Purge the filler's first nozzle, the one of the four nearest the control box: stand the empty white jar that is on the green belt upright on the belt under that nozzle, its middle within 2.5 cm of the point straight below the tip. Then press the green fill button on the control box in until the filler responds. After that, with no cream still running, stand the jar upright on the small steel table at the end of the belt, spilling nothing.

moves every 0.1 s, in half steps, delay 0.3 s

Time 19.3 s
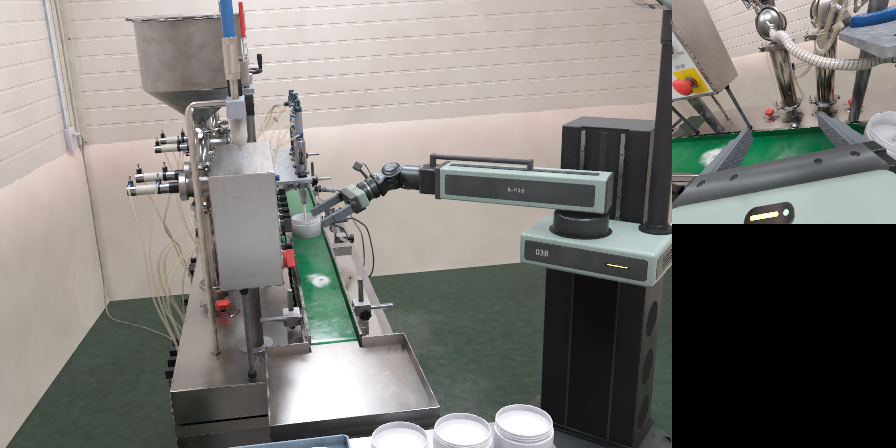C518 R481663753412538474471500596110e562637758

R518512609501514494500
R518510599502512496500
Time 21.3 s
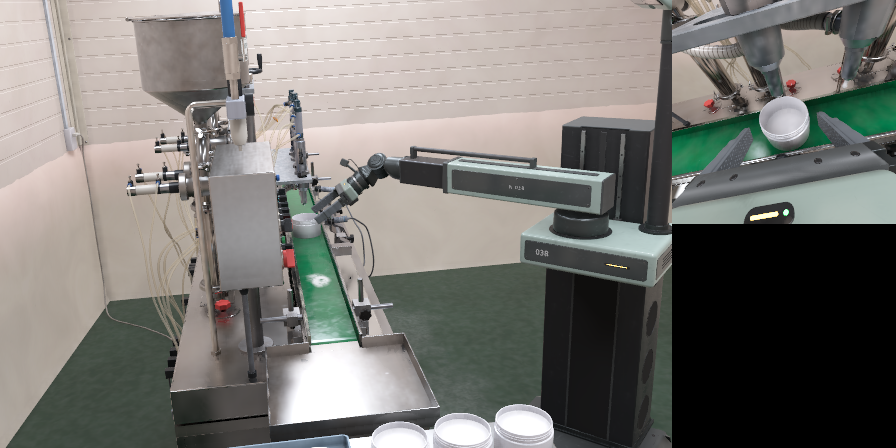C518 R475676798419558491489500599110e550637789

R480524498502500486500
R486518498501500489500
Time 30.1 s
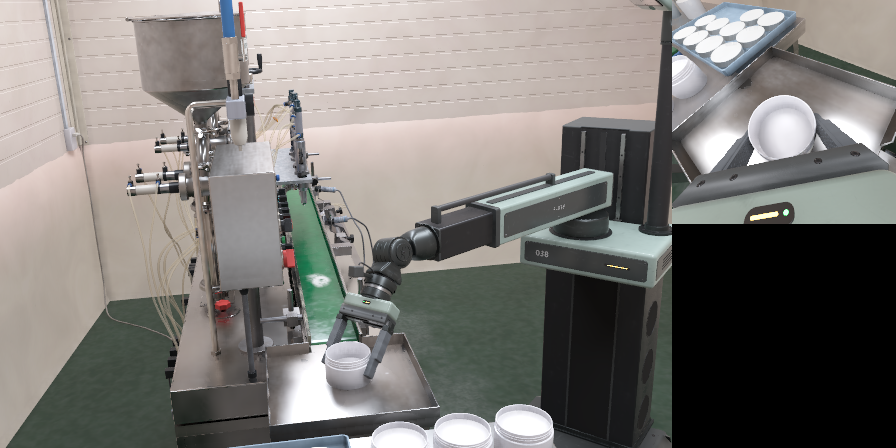C518 R497685561459571443419500558108e545638615

R504496505497500503500
R506486511494500505500
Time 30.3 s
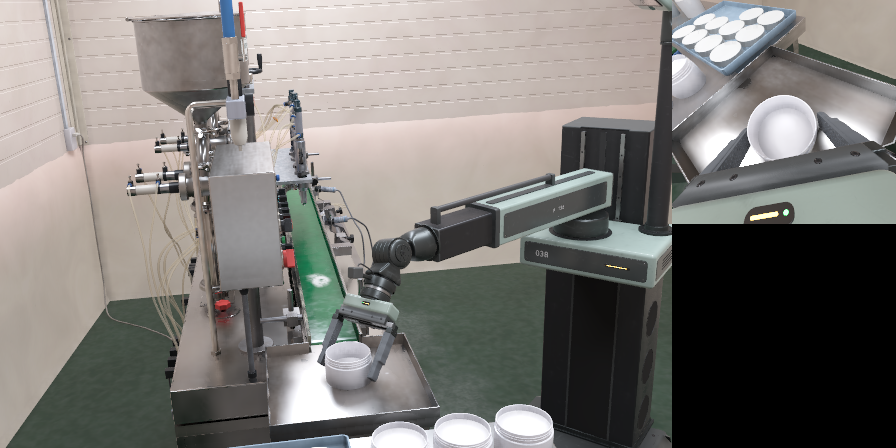C518 R497685561459571443419500558110e544638615

R512472518488500510500
R519460526482500512500
R529450539477500516500
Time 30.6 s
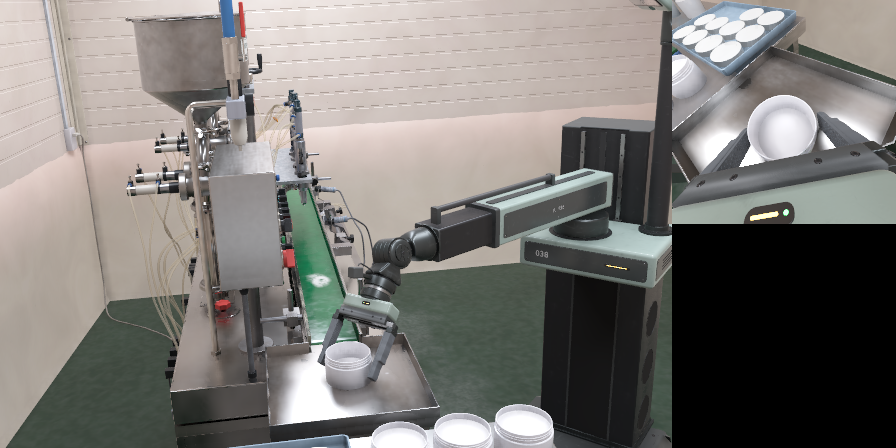C518 R498685561459570442419500558110e545638616

R538440554474500519500
R542438559474500519500
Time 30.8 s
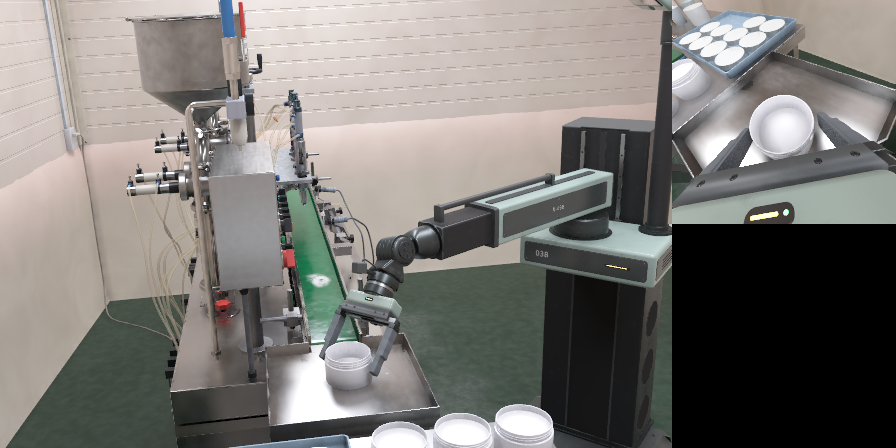C518 R499681564456565438419500558110e550638622

R538444554477500516500
R530456540483500514500
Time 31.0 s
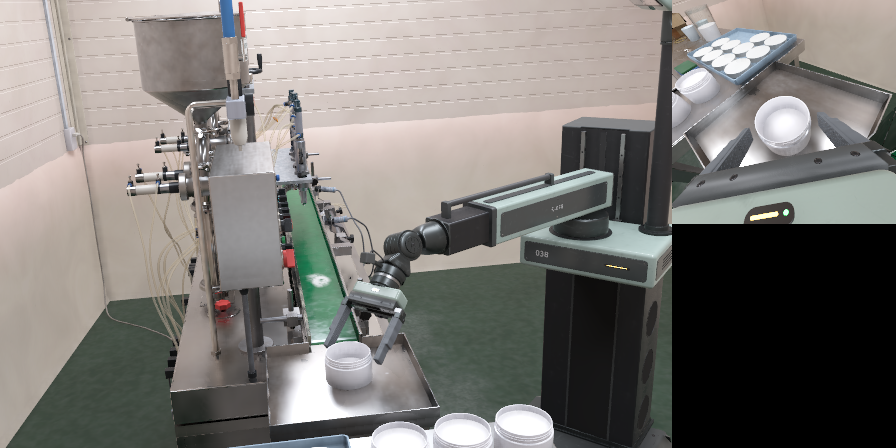C518 R503676569452556433419500558110e557638631

R521468529488500510500
R512480518492500506500
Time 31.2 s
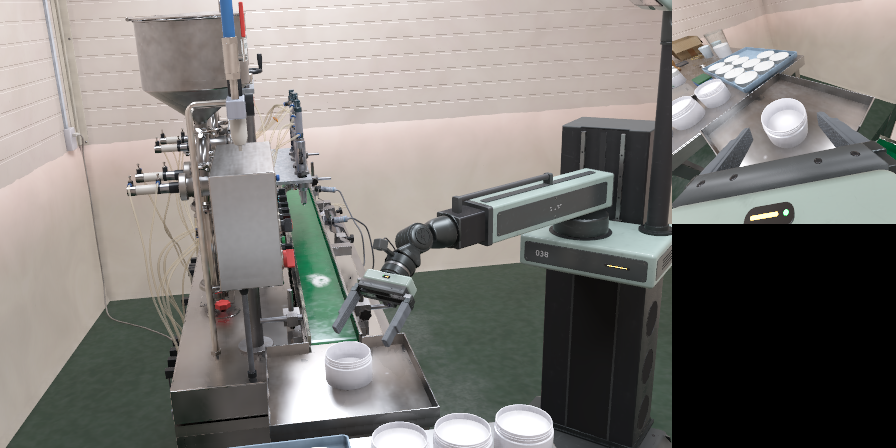C518 R506670574449549429419500558110e561638636

hold
R500498500
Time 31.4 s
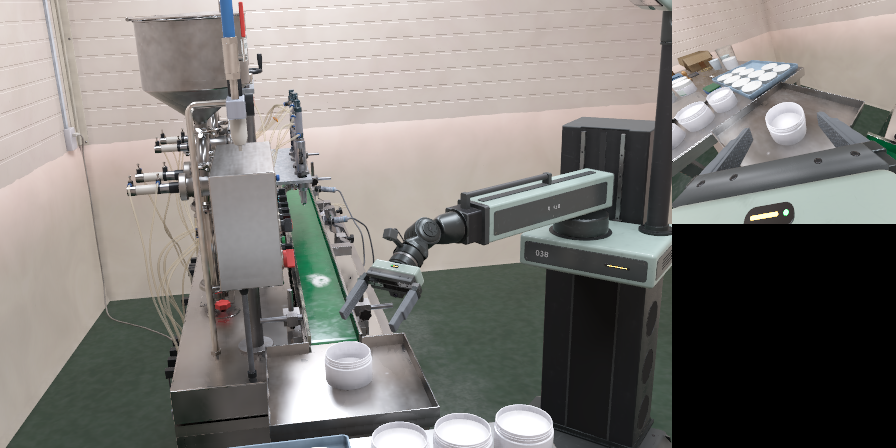C518 R510665579447540426419500558110e568638644

hold
hold
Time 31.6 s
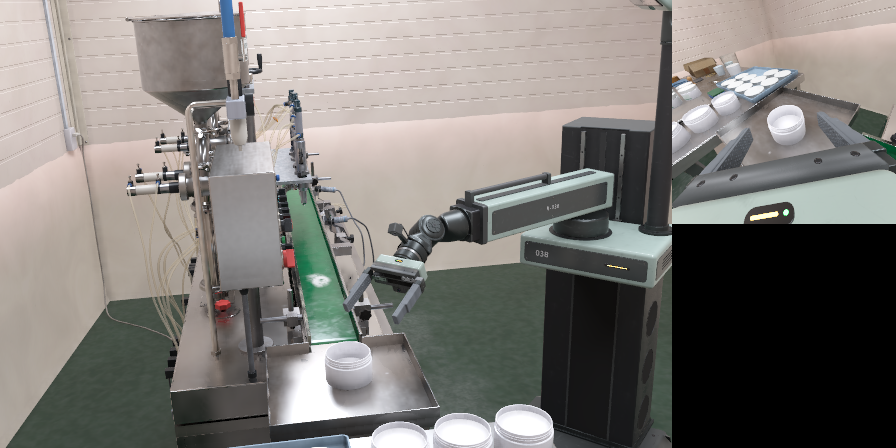C518 R511663581446538425419500558110e568638645

hold
hold
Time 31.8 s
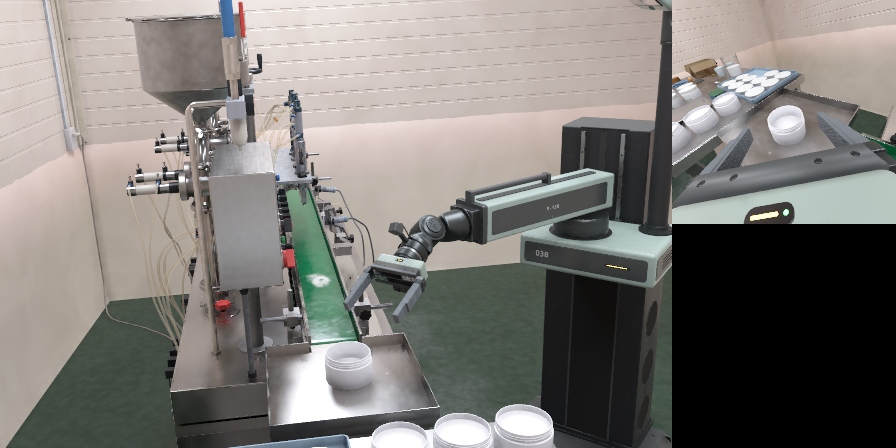C518 R511663581446538425419500558110e569638645

hold
hold
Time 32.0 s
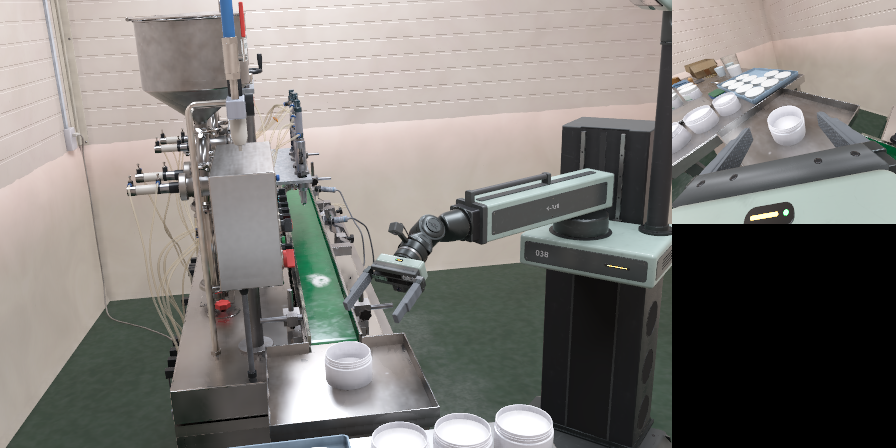C518 R511663581446538425419500558110e569638645

hold
hold
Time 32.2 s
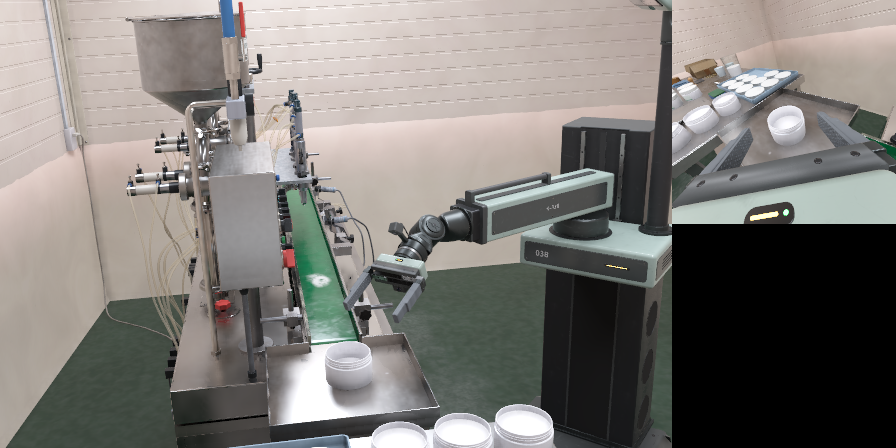C518 R511663581446538425419500558110e569638645

hold
hold
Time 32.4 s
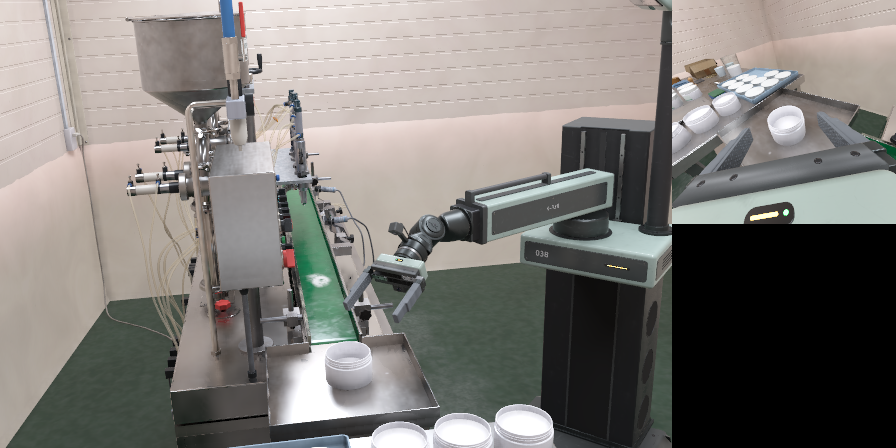C518 R511663581446538425419500558110e569638645

done
